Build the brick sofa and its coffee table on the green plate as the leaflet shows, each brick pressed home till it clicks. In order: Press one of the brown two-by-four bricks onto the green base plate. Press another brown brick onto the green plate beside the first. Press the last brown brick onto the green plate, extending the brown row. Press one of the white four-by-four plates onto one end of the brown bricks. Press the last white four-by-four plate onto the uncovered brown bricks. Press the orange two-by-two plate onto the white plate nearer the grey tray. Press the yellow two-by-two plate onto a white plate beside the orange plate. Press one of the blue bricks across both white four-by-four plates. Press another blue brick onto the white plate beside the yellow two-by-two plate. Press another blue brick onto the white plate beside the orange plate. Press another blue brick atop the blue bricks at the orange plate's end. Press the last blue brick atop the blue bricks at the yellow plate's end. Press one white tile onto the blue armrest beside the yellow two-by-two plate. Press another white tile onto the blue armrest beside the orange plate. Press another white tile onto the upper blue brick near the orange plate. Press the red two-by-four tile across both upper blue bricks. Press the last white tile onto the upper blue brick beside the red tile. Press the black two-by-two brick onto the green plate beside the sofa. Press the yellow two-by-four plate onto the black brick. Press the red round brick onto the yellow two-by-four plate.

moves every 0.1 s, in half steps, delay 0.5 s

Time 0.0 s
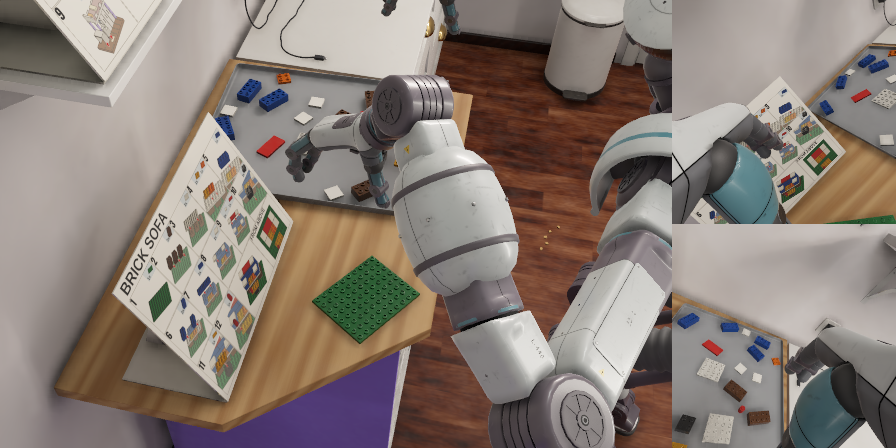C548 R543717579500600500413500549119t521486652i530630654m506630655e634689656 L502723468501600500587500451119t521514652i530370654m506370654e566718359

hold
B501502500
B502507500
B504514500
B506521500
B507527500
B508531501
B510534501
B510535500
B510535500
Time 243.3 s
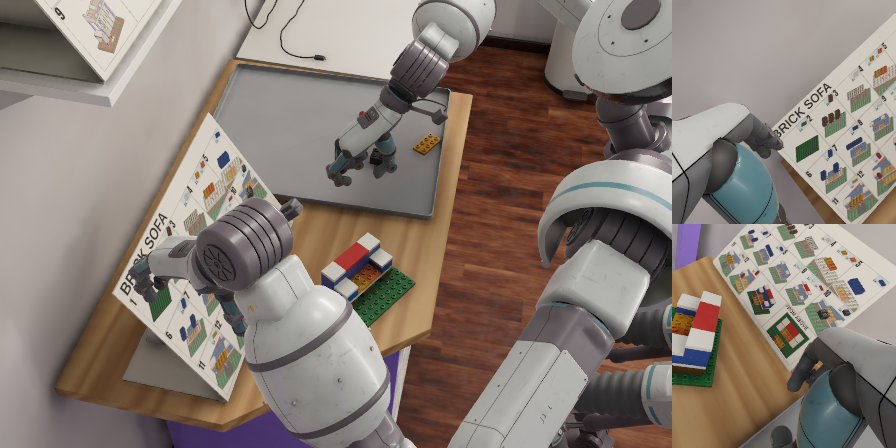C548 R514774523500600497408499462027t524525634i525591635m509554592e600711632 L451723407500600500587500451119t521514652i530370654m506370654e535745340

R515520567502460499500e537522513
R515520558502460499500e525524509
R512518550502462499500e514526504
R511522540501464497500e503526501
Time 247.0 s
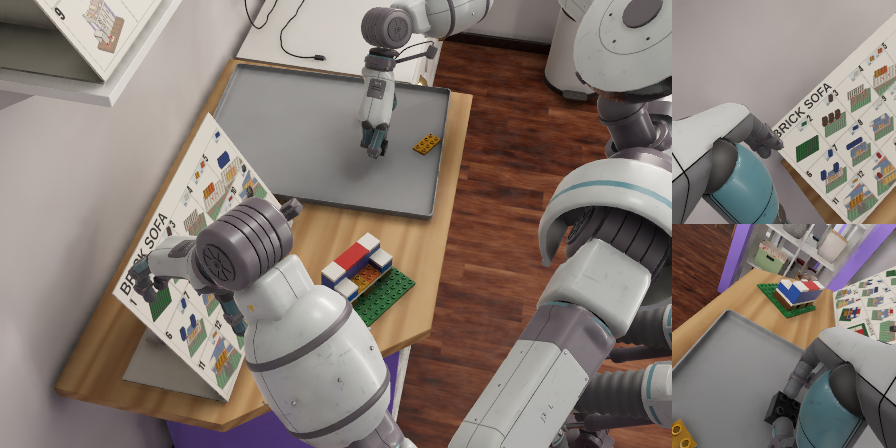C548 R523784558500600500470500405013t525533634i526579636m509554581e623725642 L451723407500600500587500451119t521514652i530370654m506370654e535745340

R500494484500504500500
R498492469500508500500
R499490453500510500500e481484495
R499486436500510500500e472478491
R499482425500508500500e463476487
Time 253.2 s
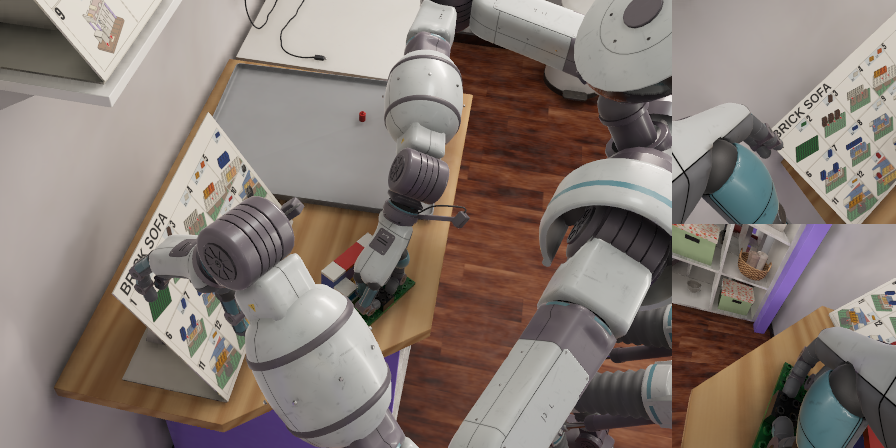C548 R521793463502600500431501428013t525534633i528579636m509556578e557715593 L452722407500600500587500451119t521514652i530370654m506370654e535745340

R501430502t499491502i498510499m500498508e510454506
R500422509t495490508i496511504m500498509e516446507
R509432536t495489513i496508508m500499509e533454534
R518450568t497491515i496510515m500501507e554466559
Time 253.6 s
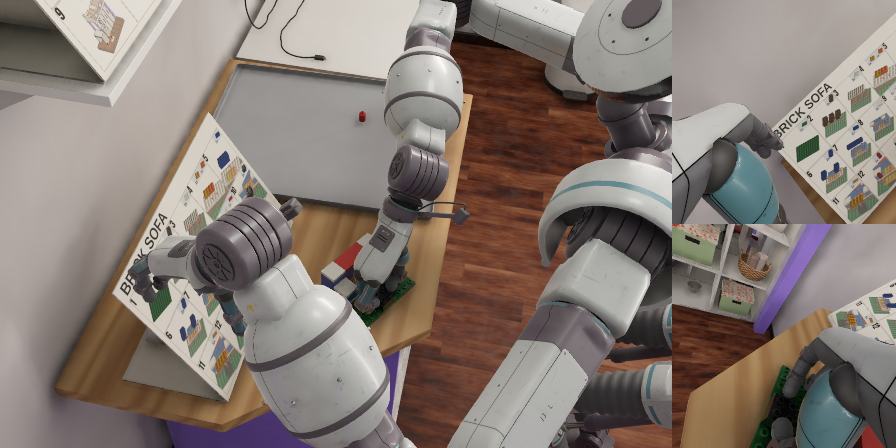C548 R521790462501600500431501427016t525532633i528581636m509556578e557712593 L451722407500600500587500451119t521514652i530370654m506370654e535745340

R527474593t502489512i497511515e570488584
R528486603500498500500t502491507i498510510e581498590
R528498606i500506504e586504587 Le498498501
R527502604t499499500m500500501e590508582
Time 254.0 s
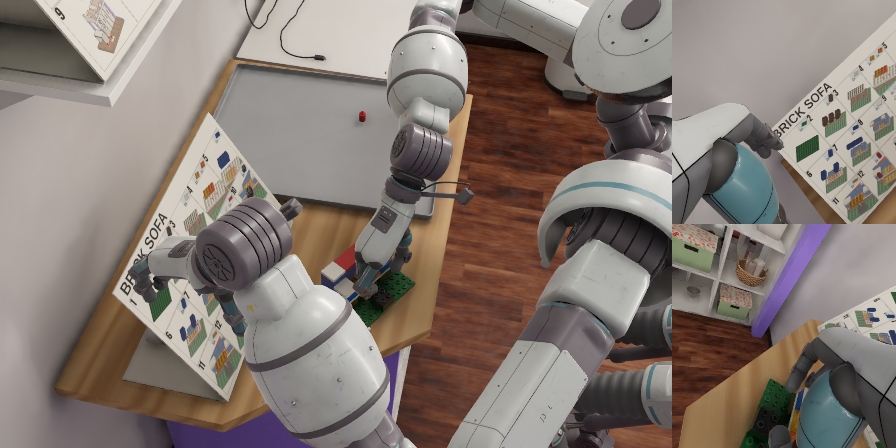C548 R521776463501600500431501427029t524523636i526591636m509554585e560703594 L451723407501600500587499451119t521514652i530370654m506370654e535745340

R528502603t499500500e595510579
R529500605502498499500e600508572
R528504606e603512568
R529510605e607516564 Le498498501
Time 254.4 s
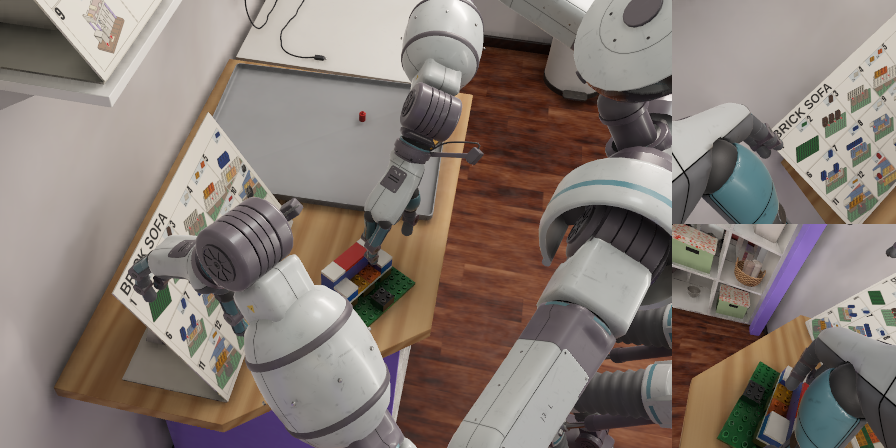C548 R526769480501600500432500427050t523509653i521606654m509555592e573699609 L451722407500600500587500451119t521514652i530370654m506370654e535746340

R527512604499498498500e609520556 Le503494496
R528518603e612524552
R526520603502498499500e606526541
R527524602e605528535
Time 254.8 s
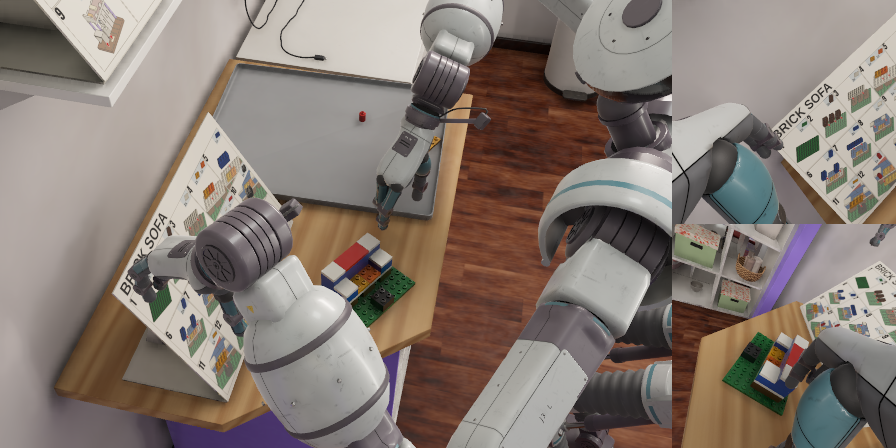C548 R532769502500600500432500427053t522508653i522608655m509555593e593701626 L451722407500600500587500451119t521514652i530370654m506370654e535746340

R527524602e606526530
R528526603e608526524
R526522600500498500500e601528517
R524518596e596524512
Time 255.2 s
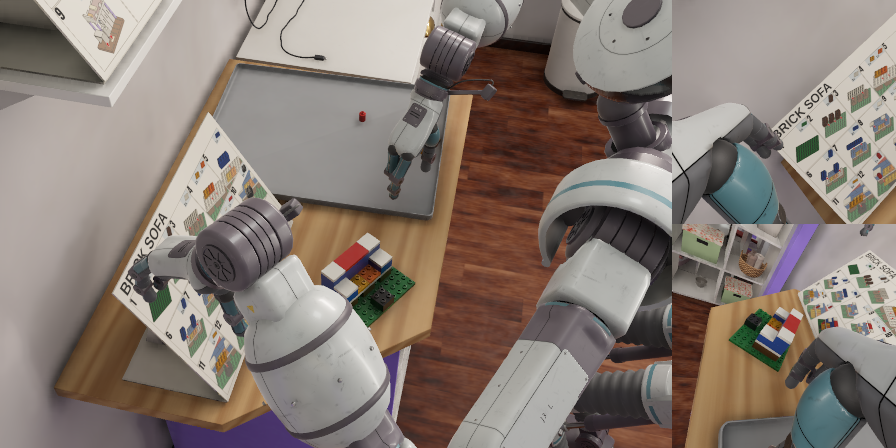C548 R538771523500600499433500426053t522508653i522608655m509555593e617706638 L451723407500600500587500451119t521514652i530370654m506370654e535745340

R525520589502498499500e585522507
R519516579e568514503
R517520564e550512499
R514522549
